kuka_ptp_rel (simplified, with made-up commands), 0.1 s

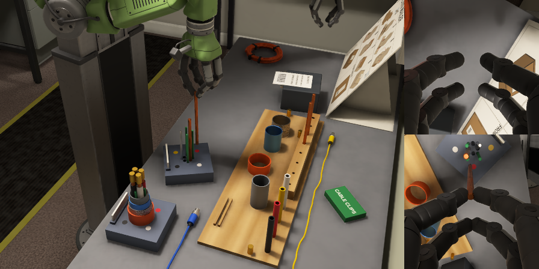R joints -23 -57 76 94 59 -147 -91, 304 -99 1024, 0 0 -100, -99 11 0, 2, tips 18 -9 146, 18 8 147, -18 5 146, -18 -5 145. L joints 54 38 -27 100 125 142 -75, 354 575 958, 0 -1 -100, 82 58 0, 15, tips 18 16 147, 18 -15 147, -18 -15 147, -18 15 147. Torso joints 846. Base. Camera 841 -904 1626, -44 66 -61, 83 55 0

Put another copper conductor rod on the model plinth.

R: PTP_REL {A1 0.29, A2 0.10, A3 -1.14, A4 0.81, A5 -0.46, A6 0.57, A7 -1.01}
R: GRIP(0.0)
L: PTP_REL {A1 0.01, A2 -0.06, A3 0.02, A4 -0.07, A5 0.17, A6 -0.22, A7 0.15}
L: GRIP(15.2)
